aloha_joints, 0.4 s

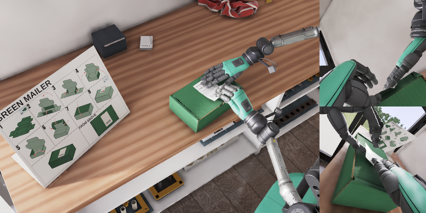R joints 69 28 -85 78 89 -27 -25, 564 37 885, 15 25 -96, 45 84 29, 32, tips 57 103 75, 27 144 96, 5 155 99, -18 146 96, -39 123 85. L joints 9 41 -43 112 -79 -41 108, 524 128 958, 89 -11 -43, -43 8 -90, 19, tips 15 -27 125, 21 -61 125, 4 -61 125, -12 -62 121, -27 -64 109. Torso joints 305. Base. Camera 161 910 1924, 41 -47 -78, -76 -64 -1
[0.158, 0.718, -0.747, 1.955, -1.384, -0.713, 1.888, 0.20, 0.015, -0.027, 0.125, 0.021, -0.061, 0.125, 0.004, -0.061, 0.125, -0.012, -0.062, 0.121, -0.027, -0.064, 0.109, 1.204, 0.494, -1.485, 1.353, 1.560, -0.464, -0.432, 0.33, 0.057, 0.103, 0.075, 0.027, 0.144, 0.096, 0.005, 0.155, 0.099, -0.018, 0.146, 0.096, -0.039, 0.123, 0.085, 0.305, 0.000, 0.000, 0.000]

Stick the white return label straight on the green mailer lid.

[0.071, 0.815, -0.746, 2.067, -1.391, -0.776, 1.902, 0.15, 0.015, -0.032, 0.124, 0.021, -0.061, 0.125, 0.004, -0.060, 0.124, -0.012, -0.061, 0.121, -0.027, -0.064, 0.109, 1.214, 0.465, -1.505, 1.310, 1.560, -0.514, -0.425, 0.16, 0.056, 0.103, 0.075, 0.027, 0.136, 0.105, 0.003, 0.145, 0.110, -0.017, 0.140, 0.102, -0.039, 0.123, 0.085, 0.305, 0.000, 0.000, 0.000]
